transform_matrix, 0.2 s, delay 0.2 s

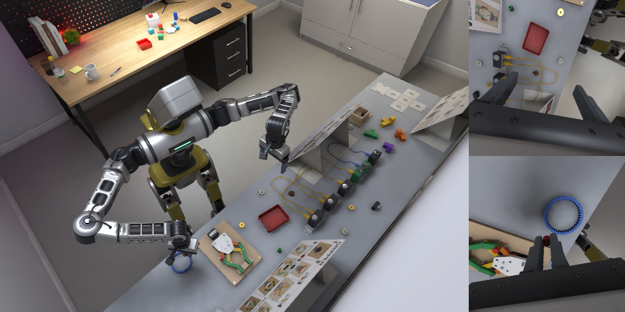R 396 -181 104, 0 0 -100, -70 -71 0, 13. L 370 260 348, 0 0 -100, -98 -18 0, 95. Base. Camera 918 -231 1303, -54 31 -78, 55 83 -5
right matrix: 0.715 -0.699 -0.002 0.396 -0.699 -0.715 -0.001 -0.181 0.000 0.002 -1.000 0.104; gripper: 0.013
left matrix: 0.180 -0.984 -0.002 0.370 -0.984 -0.180 0.000 0.260 0.000 0.002 -1.000 0.348; gripper: 0.095
base: 0.000 0.000 0.000

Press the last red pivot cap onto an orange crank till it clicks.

right matrix: 0.773 -0.634 0.006 0.425 -0.634 -0.773 0.002 -0.070 0.003 -0.006 -1.000 0.110; gripper: 0.000
left matrix: 0.180 -0.984 -0.002 0.370 -0.984 -0.180 -0.001 0.260 0.000 0.002 -1.000 0.348
